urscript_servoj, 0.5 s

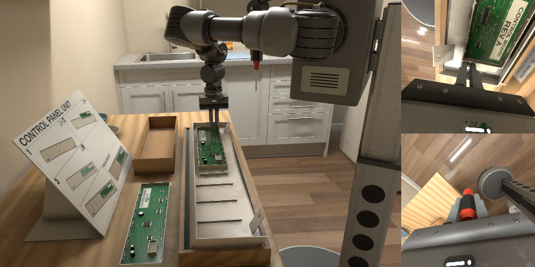R joints 133 44 -125 128 -69 23 72, 420 -310 280, -1 0 -100, -99 -11 1, 28. L joints 94 -2 -116 94 -64 3 128, 466 10 65, -1 0 -100, 84 54 -1, 8. Torso joints 774. Base. Camera -97 1034 516, 48 -79 -38, -86 -51 -3
servoj([2.3293, 0.7681, -2.1902, 2.2332, -1.2093, 0.3939, 1.2583]) # right
rq_move(190) # right
servoj([1.6383, -0.0280, -2.0188, 1.6328, -1.1155, 0.0507, 2.2269]) # left
rq_move(237) # left
set_torso([0.774])
set_base([0.000, 0.000, 0.0000])

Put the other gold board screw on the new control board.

rq_move(255) # right
servoj([1.6451, -0.0266, -2.0129, 1.6377, -1.1206, 0.0552, 2.2301]) # left
rq_move(243) # left
set_base([0.000, 0.000, -0.0003])
